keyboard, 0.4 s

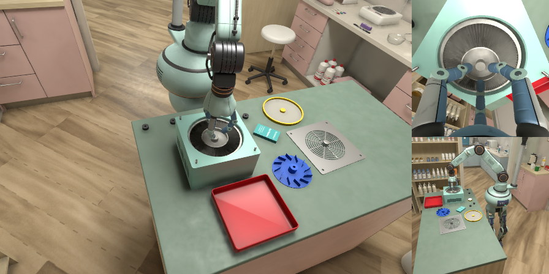R 72 556 542, 0 100 0, 58 0 -81, 34, tips 0 -25 147, 22 13 147, -21 13 146. Base. Camera 1560, 5 74 67, 100 -7 0

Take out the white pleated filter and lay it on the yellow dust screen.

> d1 f18 s1 x1
